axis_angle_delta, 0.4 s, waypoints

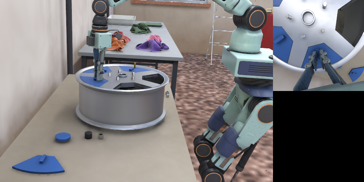R 653 154 202, 2 0 -100, -63 78 -1, 11. Base. Camera 432 1375 567, 4 -94 -33, -100 -6 5

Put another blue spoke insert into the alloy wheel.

position: 0.0 0.1 -1.9; rotation: -0.34 0.94 0.02 0.8; gripper: 0.0
base: 0.0 0.0 0.0
